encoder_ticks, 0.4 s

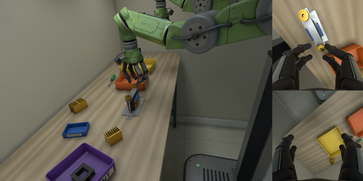R joints 36 -22 94 43 115 154 22, 408 -431 229, 0 0 -100, 55 84 0, 126, tips 18 -74 147, 18 74 147, -18 74 147, -18 -74 147. L joints -27 -15 74 42 49 -129 -133, 452 -6 117, -4 -3 -100, 89 -45 -2, 35, tips 19 26 147, 18 -25 147, -18 -23 146, -18 23 146. Torso joints 773. Base. Camera 212 621 435, 32 -81 -49, -95 -31 -11
2452,1803,3114,2536,3353,3802,2301,126,18,-74,147,18,74,147,-18,74,147,-18,-74,147,1740,1877,2894,2531,2606,582,534,35,19,26,147,18,-25,147,-18,-23,146,-18,23,146,773,0,0,2048

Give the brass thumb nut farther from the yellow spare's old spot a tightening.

2452,1803,3113,2536,3353,3802,2301,126,18,-74,147,18,74,147,-18,74,147,-18,-74,147,1778,1818,2986,2474,2554,630,1014,35,19,25,147,18,-26,147,-18,-24,147,-18,25,146,773,0,0,2048
